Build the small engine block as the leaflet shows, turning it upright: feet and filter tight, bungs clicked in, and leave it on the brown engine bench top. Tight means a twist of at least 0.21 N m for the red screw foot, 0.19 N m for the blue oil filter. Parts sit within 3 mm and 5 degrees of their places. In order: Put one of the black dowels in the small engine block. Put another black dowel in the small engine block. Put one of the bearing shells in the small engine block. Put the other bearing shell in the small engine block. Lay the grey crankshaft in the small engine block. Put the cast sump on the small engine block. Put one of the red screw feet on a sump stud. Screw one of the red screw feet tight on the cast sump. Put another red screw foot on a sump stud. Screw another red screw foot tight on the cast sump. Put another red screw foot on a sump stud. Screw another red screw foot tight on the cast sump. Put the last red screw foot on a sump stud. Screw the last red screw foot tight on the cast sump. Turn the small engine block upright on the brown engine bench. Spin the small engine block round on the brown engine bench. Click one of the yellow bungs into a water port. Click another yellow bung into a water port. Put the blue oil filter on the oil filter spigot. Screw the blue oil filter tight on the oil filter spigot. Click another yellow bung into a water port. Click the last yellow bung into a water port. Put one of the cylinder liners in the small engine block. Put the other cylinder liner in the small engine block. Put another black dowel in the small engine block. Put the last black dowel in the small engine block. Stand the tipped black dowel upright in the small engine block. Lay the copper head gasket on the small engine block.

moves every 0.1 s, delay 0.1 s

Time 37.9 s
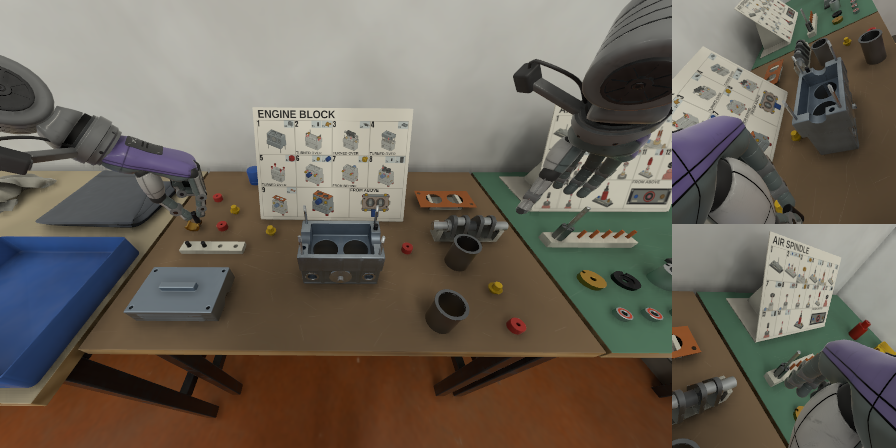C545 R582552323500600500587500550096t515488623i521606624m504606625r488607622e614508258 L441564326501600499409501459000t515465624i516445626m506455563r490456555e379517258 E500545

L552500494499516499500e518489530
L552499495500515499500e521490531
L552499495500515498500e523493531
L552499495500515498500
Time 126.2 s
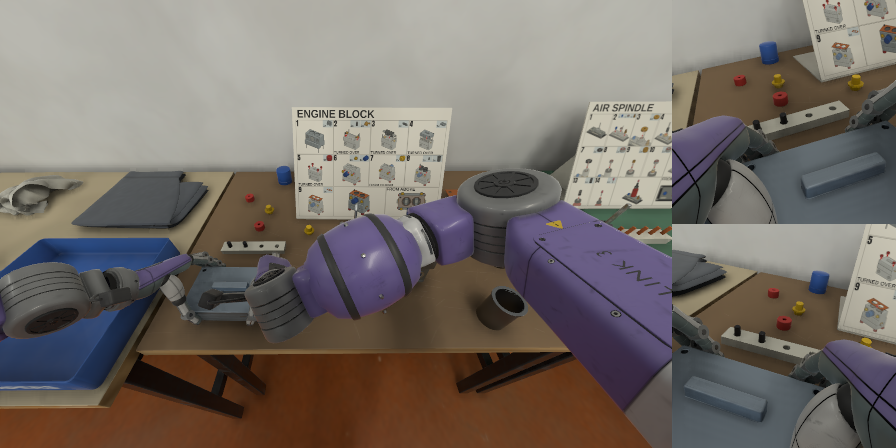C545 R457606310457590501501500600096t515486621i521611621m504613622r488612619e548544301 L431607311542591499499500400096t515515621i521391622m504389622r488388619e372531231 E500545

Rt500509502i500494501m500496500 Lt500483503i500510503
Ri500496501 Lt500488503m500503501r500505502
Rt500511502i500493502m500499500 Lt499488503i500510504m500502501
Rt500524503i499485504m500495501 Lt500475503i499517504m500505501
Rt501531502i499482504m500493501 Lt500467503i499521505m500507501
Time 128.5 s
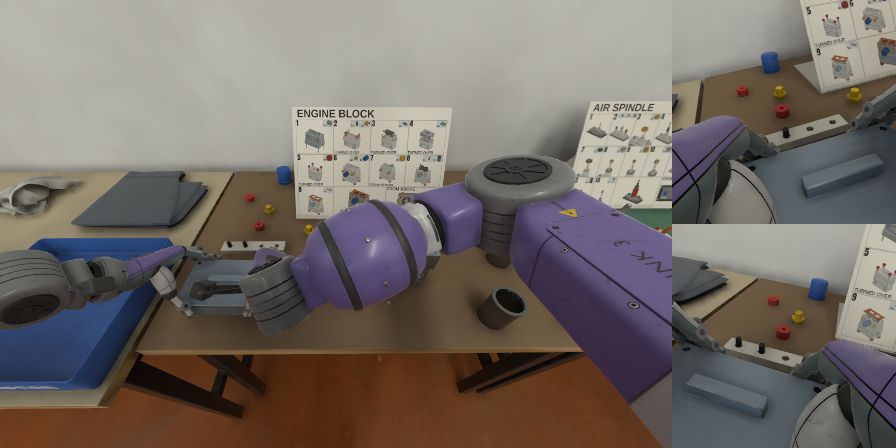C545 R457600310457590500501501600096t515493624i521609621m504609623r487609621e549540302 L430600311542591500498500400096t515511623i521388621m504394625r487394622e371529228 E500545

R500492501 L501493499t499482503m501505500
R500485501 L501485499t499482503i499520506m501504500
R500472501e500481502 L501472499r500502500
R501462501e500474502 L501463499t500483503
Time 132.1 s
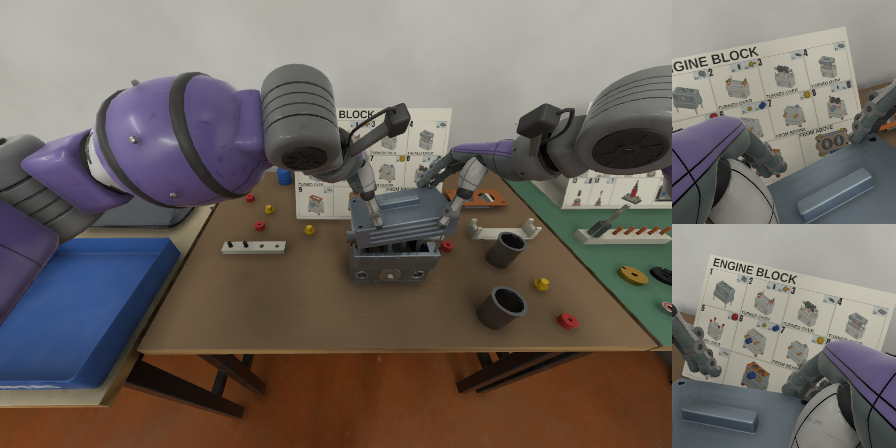C545 R541559329457590501499499600093t516491624i521597626m508602624r487608621e619523254 L514560329543590498500497400089t517506625i521404627m504400625r487399621e420532297 E500545

Rt499504501m498498502r500501500 Lt496503499i500495498m500498500r500499500
R501507500t500502501i500503500m498501501r500502499 Lt496510497i500489497m500493500r500493499
R501504500t501494498i500511496m498508498r500506497 L501501500t495518492i500484494m500487496r500487496
R501502500t500487494i500515493m496512496r500509495 L501500500t495525487i500481491m500485493r500484493
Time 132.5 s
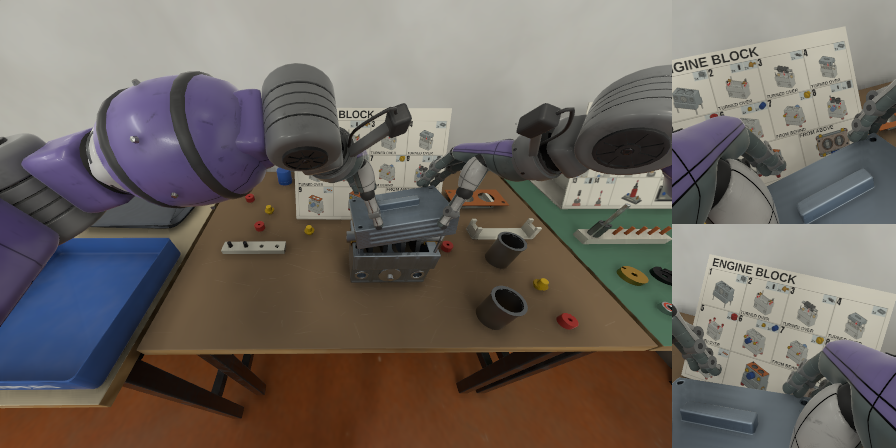C545 R541559329457590501499499600096t515490624i521600625m508602624r487609620e618523254 L514560329543590498500498400096t516509624i521399626m504396625r487395621e420532297 E500545

R500499500t498485492i500517491m498512496r500509494 L500498501t499521487i500485492m500487493r500488493
R499497500t496489494m497512495 L500497501t499505496i500489494
Rt499495497 Lt503497501i501491494
Rm499505498 Li501493494
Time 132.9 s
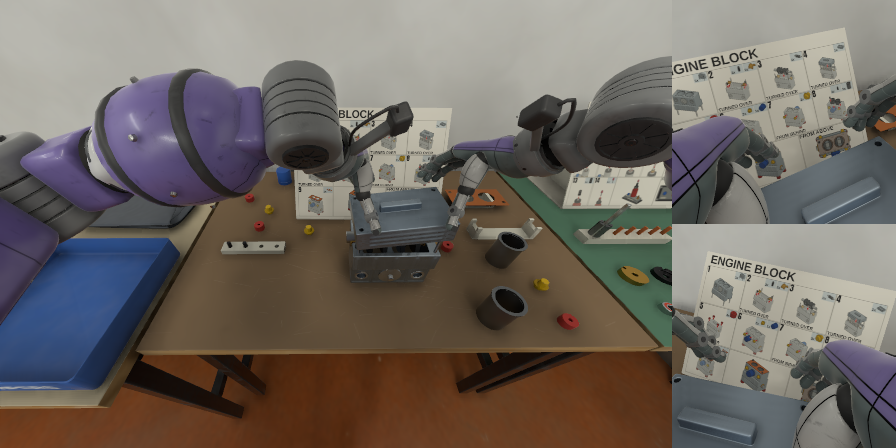C545 R541558329458591498499502600096t513475617i521618616m504618618r487619614e618523255 L514560329542591498500498400096t513529614i521385620m504381618r487381614e420532297 E500545

Rt502500499m500501499 L500500500t502497501
Rm500499501 Lt501499500i500501499m500502501
R499503498500498498500t501504502i500498502r500497502 L503501497500498498500t500496503i500504502m500504502r500503503
R496506497501495494500t500507503i500496502m500497501 L508504494501496495500t500496503m500502501
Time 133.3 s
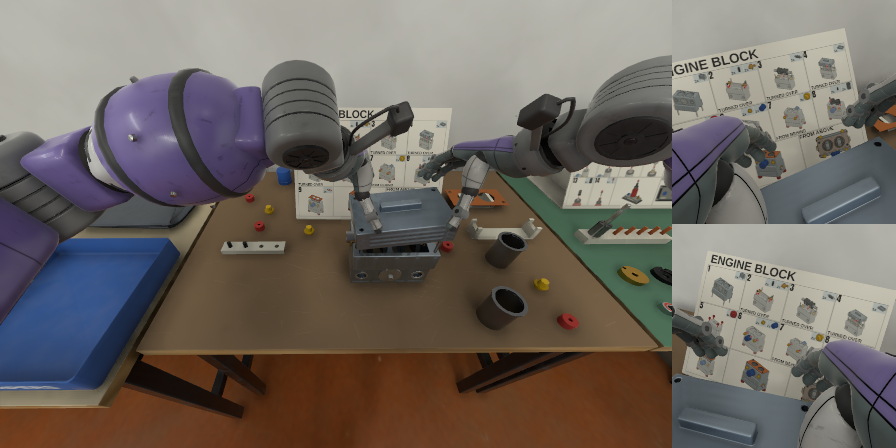C545 R541559329459591498498502600096t515476616i521619616m504619618r487619614e618523255 L515560329543590499501498400096t515525615i521382617m504382618r487381614e420532297 E500545

R495510497501495493500t500501501i500497502m500497502r500498501 L510509492502496494500t500488505i500509504m500504501r500503502
R497511498500497496500t500503501i500497501m500498501r500499501 L508512494501497495500t500499501i500501501m500501501
R499512499t500508503i500494503m500497501 L504514497500498497500t500497501i500503501m500502501
R500512500t500499500i500501500m500499500 L501515499t500491503i500505502m500504502
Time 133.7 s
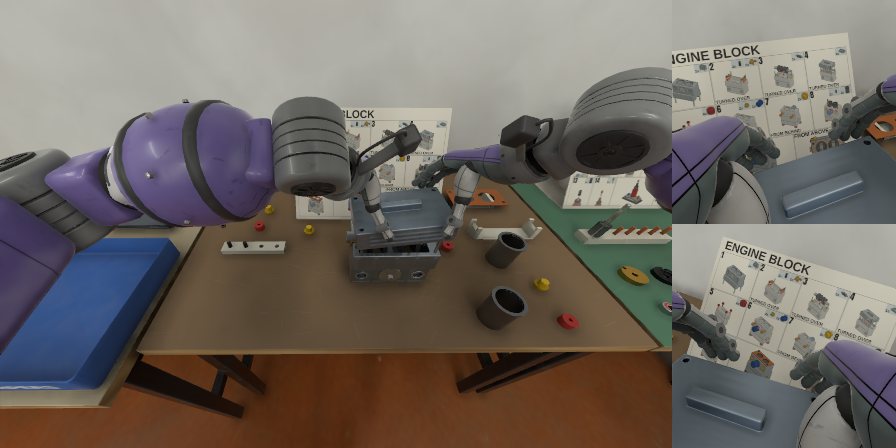C545 R540562328465593496494501600096t515480618i521615618m504616619r487617616e617523257 L518563327549587502506500400096t515519619i521387620m504385620r487384616e421536297 E500545

R500510500t500503501i500498501m500497501 L500512500t500502499i500498499m501500500
Rt500495498i500503499m500501500 L500506500m500498499
Lm500497499
hold
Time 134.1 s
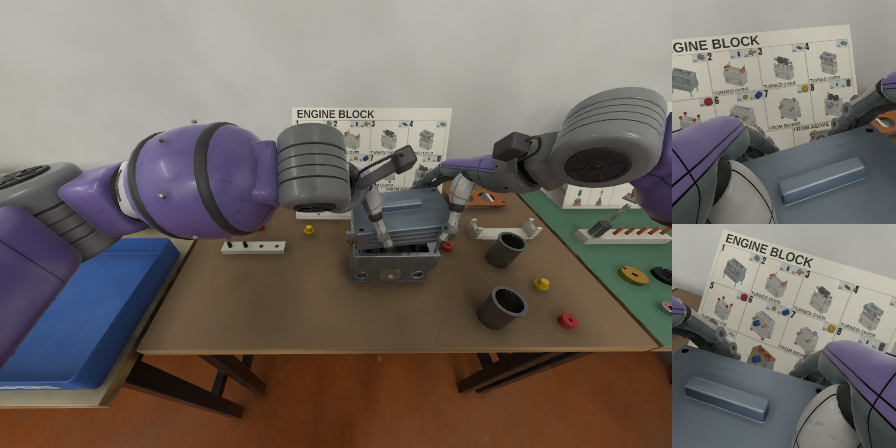C545 R540566328464593496494501600096t515481619i521614619m504615620r487616616e617524257 L518567326550587503506499400096t515520619i521386619m504385620r487384616e421539297 E500545

Ri500499500 Lt501500500i500501500
Rt500505503i500493504m500494504r500494504 Lt500493504i500507504m500506504r500505504
Rt500511506i500488507m500488506r500488506 Lt500489506i500511507m500512506r500511506
Ri500489506m500488505r500488505 Lt500489505i500510506m500512505r500512505
Rt500506502i500498501m500501500r500494502 Lt500498500i500501500m500500499r500506502
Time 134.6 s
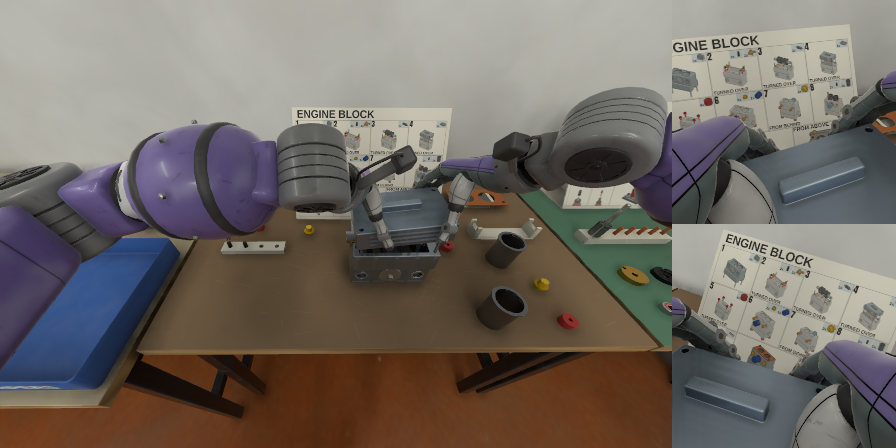C545 R540565328464593496494501600096t515483621i521611622m504611623r487611619e617524257 L518567326550587503506500400096t515518621i521389622m504389623r487388619e421539297 E500545

Rt500516504i499488504m500501499 Lt500481505i499511503m500500499r500499500
Rt501531505i499480505m500496500r500497501 L500501500500500500500t500466505i499518504m500504499r500499500
Rt501539503i499475505m500490500r500495501 Lt500460503i499522504m500509501r500503501
Ri499476505r500493502 Lr501507502
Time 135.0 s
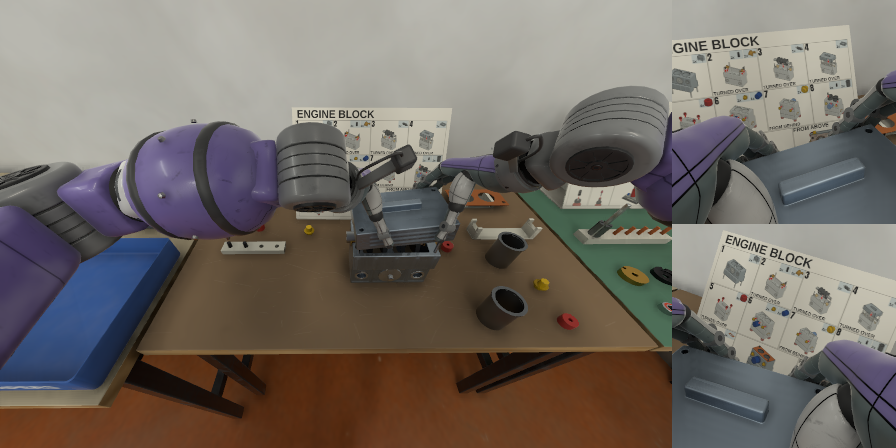C545 R540565328464593497494501600096t515489622i521609623m504606624r487606621e617524257 L518567326550587503506500400096t516510623i521392622m504394623r487391620e421539297 E500545

Rt500537503i499474506m500489502r501490502 Lt500466502i499521504m500509501r501508502
Rr501489502 Li499521505
Rt499530503i499477506m500490502r501490502 Lt499469502i499520505r500506502
Rt499523503i499481505m500494501r501495501 Lt499471502i499519504m500508501r500504501
Rt498519504i499484505m500496501r501494501 Lt498473502m500507501
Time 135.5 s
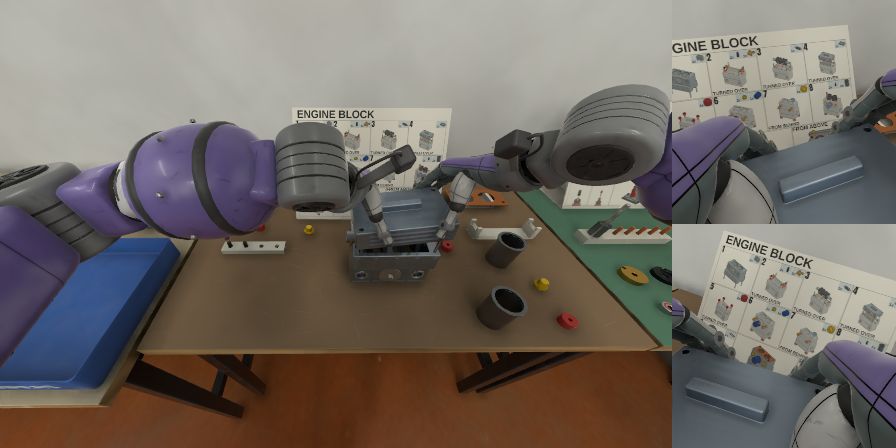C545 R540565328464593496493502600096t516489623i521609623m504605625r487605621e617524257 L518567326550587502505499400096t516509623i521392622m504394623r488392620e421539297 E500545

Rt498516503i499485505 Lt498474502i500519505
R500503500501500499500m500496501 Lr500505502
R500503500 Lt498470502i500522505m501510501
Rt497516503i500483505m501497500
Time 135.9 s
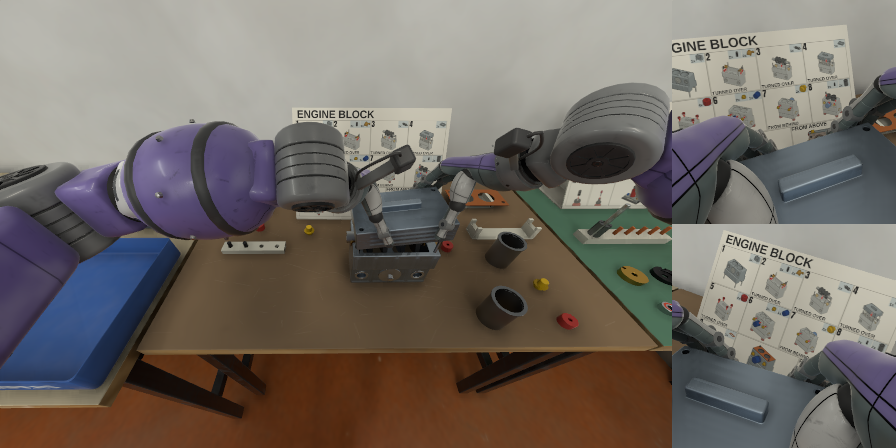C545 R540565328465594496493502600096t516487622i521612622m504605625r487605621e617524257 L518567326550587502505499400096t516509623i521390622m504393623r487390620e421539297 E500545

hold
Rt496514503i499484505m501498500 Lt497471502r501507502
Rt496513503m500499500
Rt496513503
Rt497513503i499485505r500496501 Lt496473502i499521505r500505502
Rt497515503i500483505
Rt497526505i499478507m500495501r500496501
Rt498539504i499471507m500491501r501494501
Rt498539504i499471507m500491501r501493501
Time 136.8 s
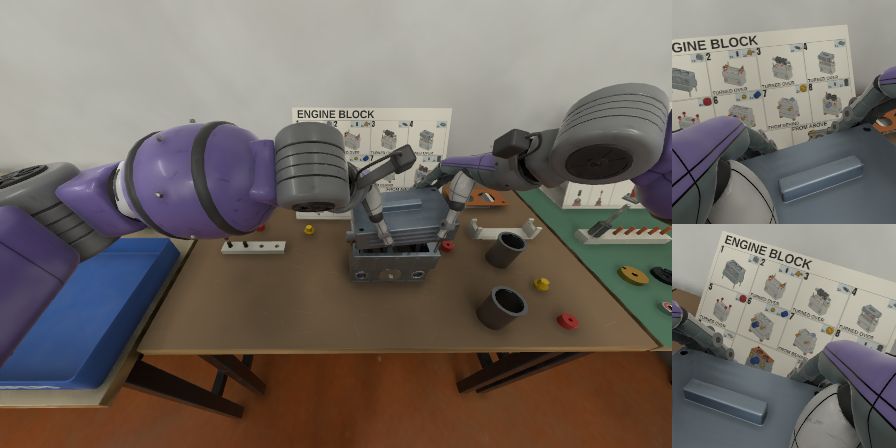C545 R540565328465594497494501600096t515487622i521609623m504604625r488603622e617524257 L518567326550587502505499400096t516509623i522391622m504393623r488390620e421539297 E500545

Rt498540504 Lm500510502r500507502
Rt497532504i499477506m500493501
Rt497527504i499479505m500495500r500494501
Rt496523504i499482505m500496500r500495501 Lt496474502r500506502
Rt496522504m500497500
Rt496519504i499482506r501496501 Lt495475502
Rt496517504i499483506m500498501
hold
Rt496517504i500485505
Rm500498500
Rt496524504i499482505m500496500
Rt497538504i499473506m500491500r500494501
Rt498539504i499472506r500493501 Lt495476502
Ri499474506m500490501r500492502
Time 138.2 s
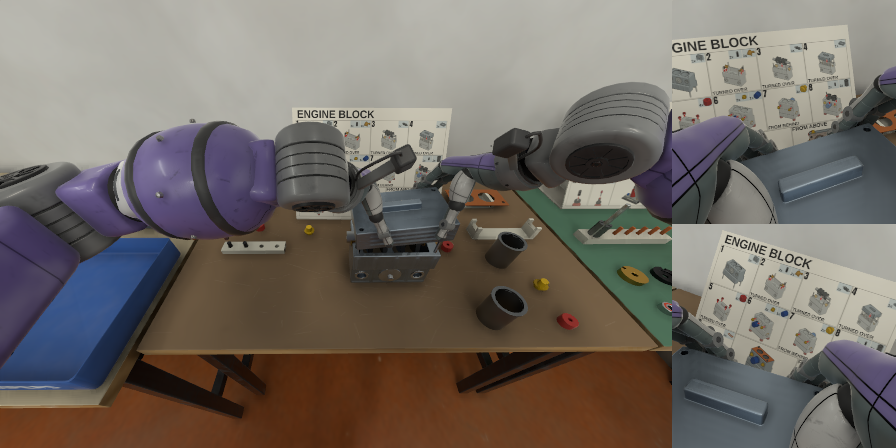C545 R540565328465594497494501600096t515487622i521608623m504604625r488604622e617524257 L518567326550587502505499400096t516510623i521391622m504393624r488391620e421539297 E500545

Rt497528504i499479505m500493501r501493502
Rt496522504i499482505m500494501
Rt496518504i500483505m500495501r501494501
Rt496518504i500484505r501495501
Rt496518504i500484505m501496501
Ri499484505
Rt496526504i499480505m500495500
Rt497538504i499473506m500491500r500494501
Rt497539504i499473506r500493501 Lt495477502m501510501
Rt497536504i499475506m500490501
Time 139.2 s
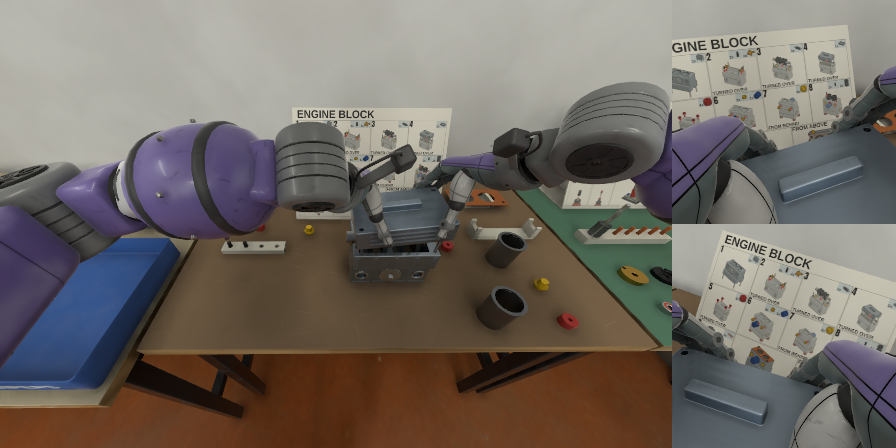C545 R540565328465594497494501600096t515487622i521608623m504604625r488604622e617524257 L518567326550587502505499400096t515510623i521391622m504393624r488391620e421539297 E500545

Rt497528504i499480505m500492501
Rt496522504i499482505m500494501r501493501
Rt496519504i499482506m500496501r501495501
Rt496517503i499483505m500497500
Rt496517504
hold
Rt496515503i499487504
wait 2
Ri500487504
Rt497514503m501496501
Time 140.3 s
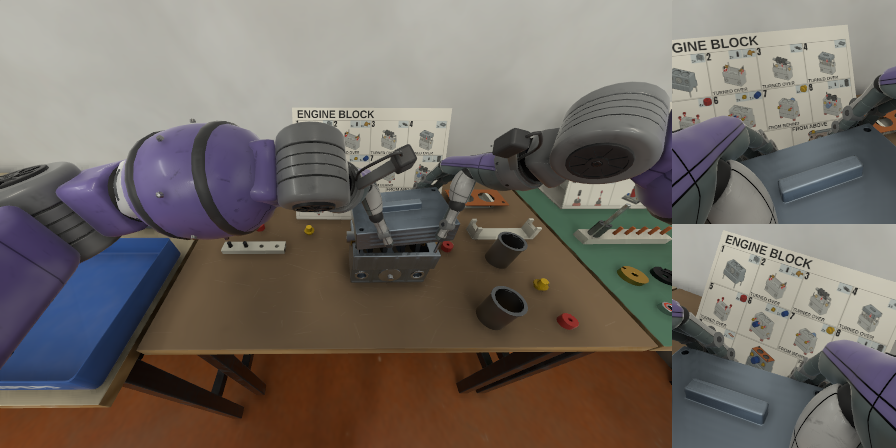C545 R540565328465594496494502600096t515486622i521610622m504605625r487605622e617524257 L518567326550587502505499400096t515510623i522391622m504393624r488391620e421539297 E500545

Rt498509502i500491503m500497500r500496501 Lt495480502i500518505m500509502
Rt499503501i500497501m500499500r500499500 Lt496484502i500516505m500508502
Rt499500500i499500500m499500500r500501500 Lt496487501i500514504m501507501
Rt499500500 Lt497489502i500513504m501505501r500504502
Ri500499500r500499500 Lt497491502i500511504m501504501r500502501
Rm500499500 Lt497493501i499510503m500503500r500503501
Rt499514504i500489504m500495501 Lt498492501i499509503m500502500r500504502
Rt500528505i500483505m500491501r500496501 Lt498492501m500501500
Rt500542504i499476506m500486501r500493502 Lt498494501i500508503r500503501
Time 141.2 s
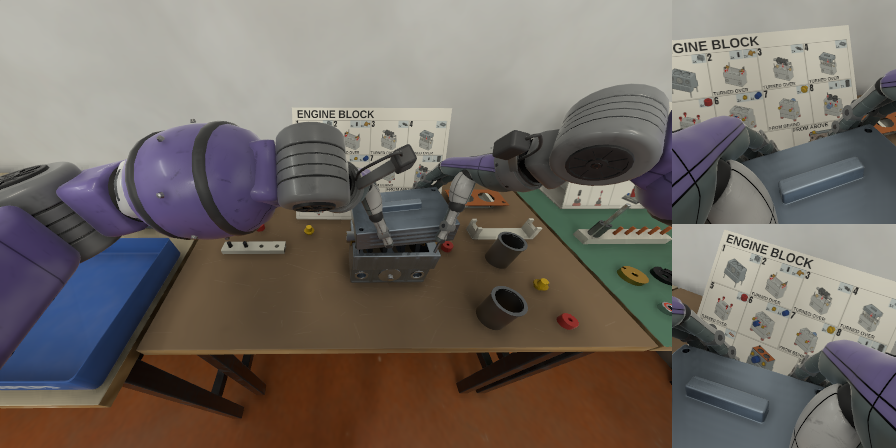C545 R540565328465594496493501600096t516485622i521610622m504606625r487605621e617524257 L518567326550587502506500400096t515511623i522391622m504393624r488391620e421539297 E500545

Rt500541503r500492502 Lt498496501i500507503r500505502
Ri499477505m501485501 Lt498497501m500501500r500504501
Lt498489502i499514504m500503501r500504502
Rt499530504i499481505m501489501r501495501 Lt499475503i499521505m500507501r500506502
Rt498521504i499487504m500492501r501496501 Lt499465503i499525505m500509501r500507502
Rt497514503i499491503m500494501r501497501 Lm500509501r500509502
Rt497513503i499492503m500495501 Lt499467502
